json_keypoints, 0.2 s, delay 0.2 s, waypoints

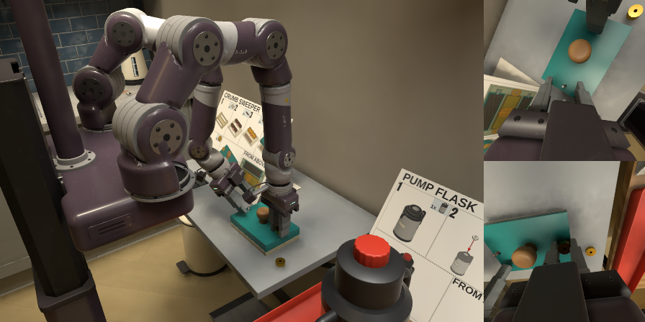R 371 -147 56, 1 0 -100, 8 -100 0, 24. L 358 -6 69, 44 -30 -84, -88 -35 -33, 46. Base. Camera -107 -775 673, 45 76 -46, 85 -53 -5
{"right": {"points": [370.5, -147.0, 176.3, 369.6, -124.7, 56.4, 373.2, -168.9, 56.3]}, "left": {"points": [305.0, 31.1, 170.1, 329.3, -17.0, 57.9, 387.0, 6.0, 80.0]}, "base": [0.0, 0.0, 0.000]}

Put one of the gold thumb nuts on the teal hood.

{"right": {"points": [373.3, -146.1, 176.4, 372.2, -128.5, 56.4, 375.9, -163.1, 56.3]}, "left": {"points": [305.1, 30.1, 170.1, 329.8, -17.0, 57.6, 387.3, 6.4, 79.7]}, "base": [0.7, 0.1, 0.000]}
